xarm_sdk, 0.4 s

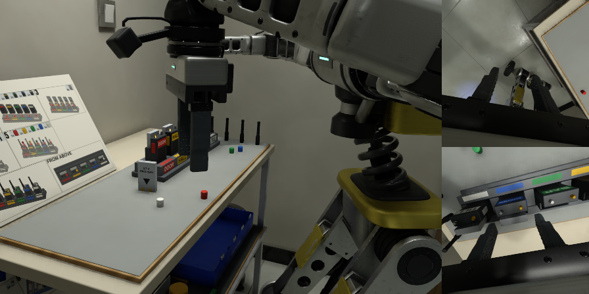R 425 -405 945, 0 0 -100, 34 94 0, 63. L 350 335 1039, 0 0 -100, 33 -94 0, 54. Base. Camera 312 781 1180, 0 -96 -28, -100 -2 4
right.set_servo_cartesian([425.2, -405.1, 945.4, -180.0, 0.0, 160.3])
right.set_gripper_position(488)
left.set_servo_cartesian([350.1, 335.5, 1039.4, 179.8, 0.0, 19.5])
left.set_gripper_position(419)
base.move(0.0, 0.0, 0.0)

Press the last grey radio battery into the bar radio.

right.set_servo_cartesian([435.3, -352.2, 965.7, -180.1, 0.1, 147.8])
left.set_servo_cartesian([350.2, 335.4, 1039.1, 179.8, 0.0, 19.5])
